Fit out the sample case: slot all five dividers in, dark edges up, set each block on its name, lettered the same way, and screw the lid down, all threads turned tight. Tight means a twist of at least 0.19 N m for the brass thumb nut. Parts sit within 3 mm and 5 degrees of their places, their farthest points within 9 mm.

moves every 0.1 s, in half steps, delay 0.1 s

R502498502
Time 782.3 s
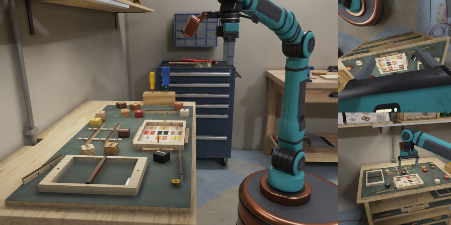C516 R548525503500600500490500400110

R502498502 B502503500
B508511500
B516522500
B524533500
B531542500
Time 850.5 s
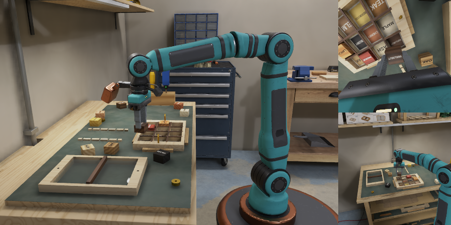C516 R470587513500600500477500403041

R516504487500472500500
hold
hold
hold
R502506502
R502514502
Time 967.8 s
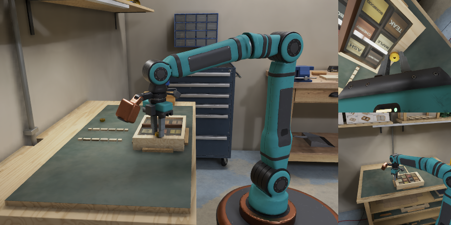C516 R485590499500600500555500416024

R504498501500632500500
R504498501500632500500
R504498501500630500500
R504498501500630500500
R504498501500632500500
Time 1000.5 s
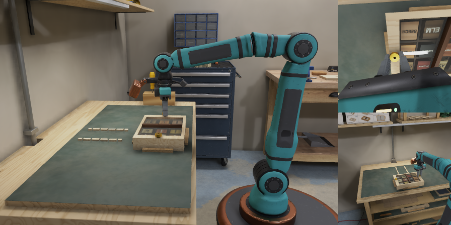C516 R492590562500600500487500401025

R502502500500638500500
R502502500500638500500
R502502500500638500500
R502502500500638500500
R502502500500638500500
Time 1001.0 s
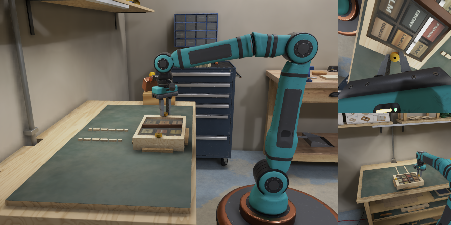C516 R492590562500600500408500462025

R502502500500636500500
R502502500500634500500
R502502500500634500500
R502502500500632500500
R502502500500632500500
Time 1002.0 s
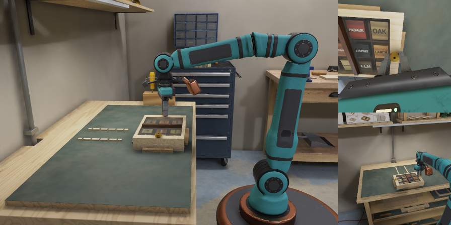C516 R492590562500600500489500599025

hold
hold
R502500500500456500510
R502498500500410500508
R502498500500376500500
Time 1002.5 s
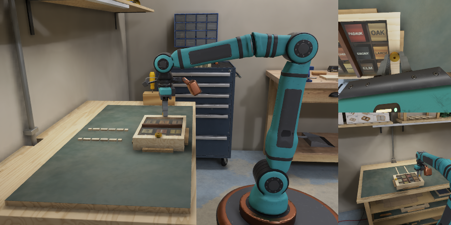C516 R492590562500600500487500599035

R502496500500368500500
R502498500500368500500
R502498500500368500500
R502498500500368502500
R502496500500368502500
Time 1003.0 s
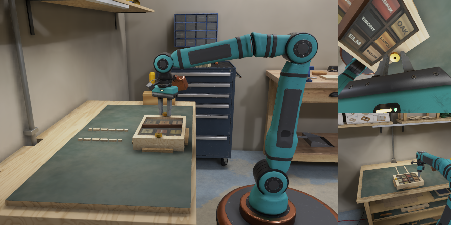C516 R492590562501600500407501535033

R502496500500368502500
R502498500500368502500
R502498500500368502500
R502498500500368500500
R502498500500370500500
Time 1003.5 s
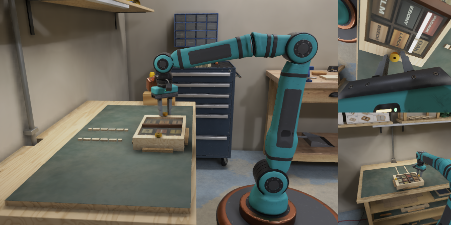C516 R492590561500600500415500448033

R502498500500370500500
R502498500500368502500
R502498500500368502500
R502498500498368500500
R502498500498368500500
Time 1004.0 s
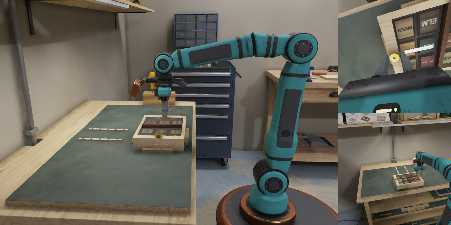C516 R492590561500600501508501400033

R502498502500368500500
R502498502500368500500
R502498500500370500500
R502498500500370498500
R502498500500368500500
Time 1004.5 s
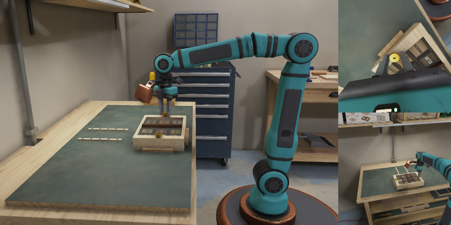C516 R492590561500600500589501454033

R502498500500368500500
R502498500500368500500
R502498500500368498500
R500498500500370498500
R500498500500400498500
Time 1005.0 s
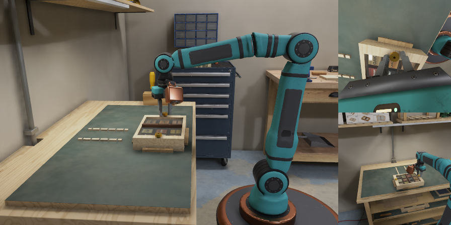C516 R493590561499600500586500550033

R502498500500444500500
hold
hold
hold
R500498500500546500484
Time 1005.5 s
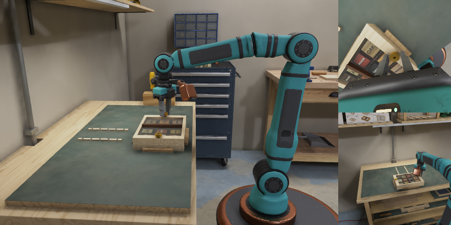C516 R493590561500600500564500577033

R500498500500590500500
R502498500500624500500
R502498500500632500500
R502498500500632500500
R502498500500632500500
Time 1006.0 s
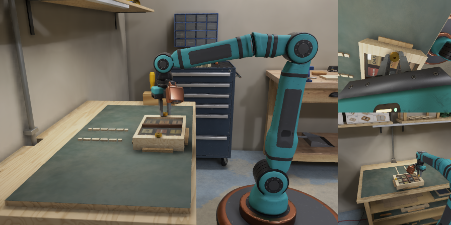C516 R492590561500600500597500525025

R502498500500632500500
R502498500500632500500
R502498500500632500500
R502498500500632500500
R502498500500632500500
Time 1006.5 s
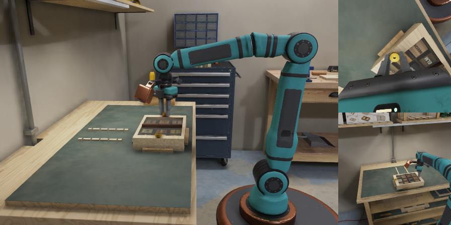C516 R492590561500600500573500431025

R502498500500632500500
R502498500500632500500
R502498500500632500500
R502498500500632500500
R502498500500632500500
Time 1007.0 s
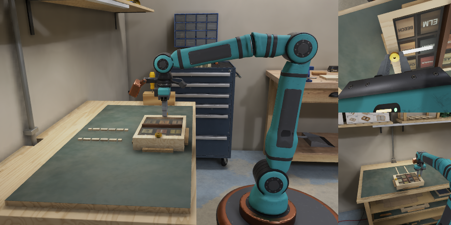C516 R492590562500600500471500404025

R502498500500632500500
R502498500500630500500
R502498500500630500500
R502498498500632500500
R502498498500632500500
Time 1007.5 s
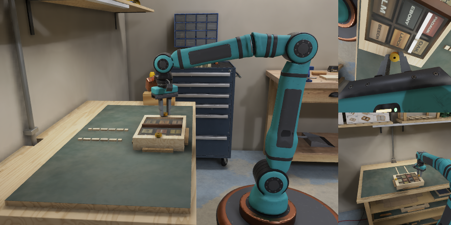C516 R492590562500600500407500463025

R502498498500632500500
R502498498500632500500
R502498498500632500500
R502498498500632500500
R502498498500632500500
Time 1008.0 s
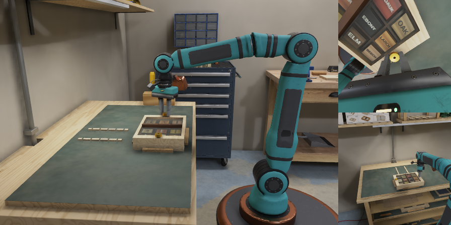C516 R492591562500600500420500560025

R502498500500630500500
R502498500500600500500
R502498500500556500500
hold
hold
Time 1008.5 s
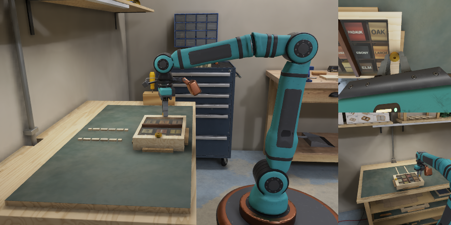C516 R493591562500600500491500600025

hold
R502498500500454500510
R502498500500410500508
R502498500500376500500
R502498500500370500500
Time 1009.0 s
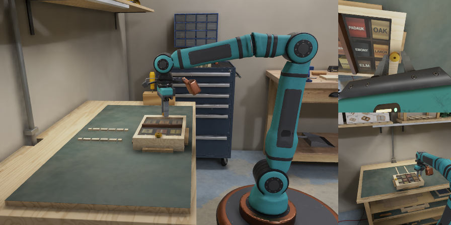C516 R493591562500600500470500595034

R502498500500368500500
R502498500500368500500
R502498500500368502500
R502498500500368502500
R502498500500368502500
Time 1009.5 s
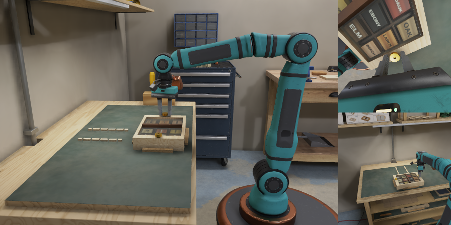C516 R492591562500600500403500526033

R502498500500368500500
R502498500500368500500
R502498500500368500500
R502496500500370502500
R502496500500370502500
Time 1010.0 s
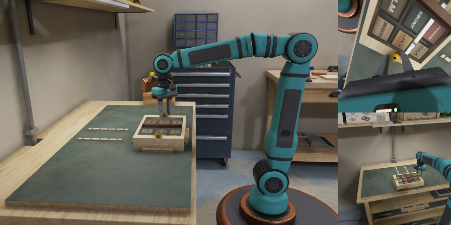C516 R492591561501600500427501432033

R502498500498368500500
R502498500500368500500
R500498500500368500500
R502498500500368500500
R502498500498368500500
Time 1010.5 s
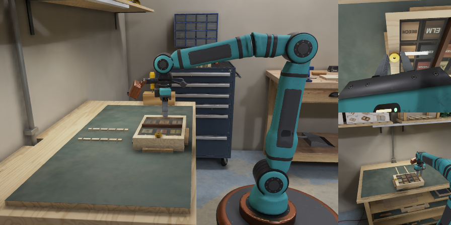C516 R492590561500600501528501404033

R502498500498368500500
R502498502498370500500
R502498500500370500500
R502498500500370500500
R502498500500368500500
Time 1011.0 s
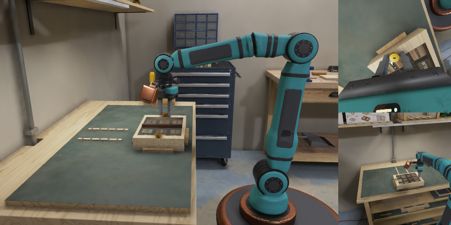C516 R493591561499600500593501463033

R502498500500368498500
R502498500500368498500
R500498500500370500500
R500498500500400500500
R502498500502444500500
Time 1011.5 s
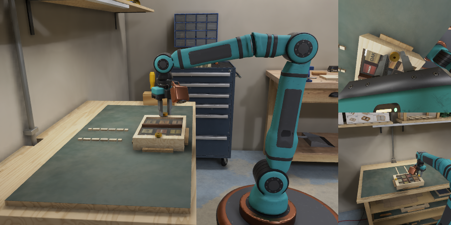C516 R492591561500600500575501566033

R502498500
hold
R502498500500500500500
hold
hold
R502498502500546500484
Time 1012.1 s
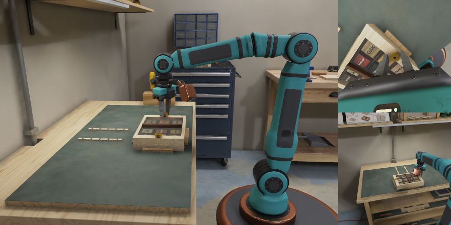C516 R492591561500600500564500577033

R502498502500590500500
R502498500500624500500
R502498500500632500500
R502498500500632500500
R502498500500632500490
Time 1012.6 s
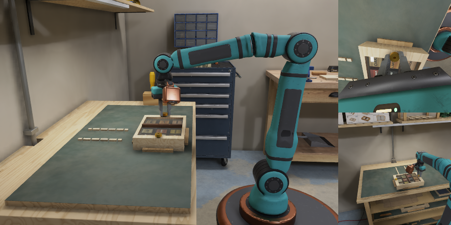C516 R492591561500600500600500505024

R502498500500632502500
R502498500500632502500
R502498500500632500500
R502498500500632500500
R502498500500632500500
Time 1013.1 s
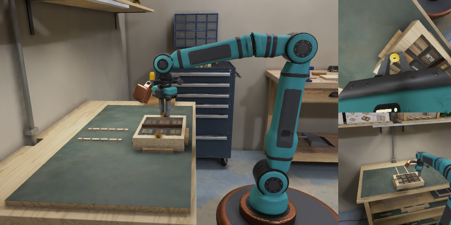C516 R492591561500600500565500424024

R502498500500632500500
R502498500500630500500
R502498500502630500500
R502498500502632500500
R502498500502632500500
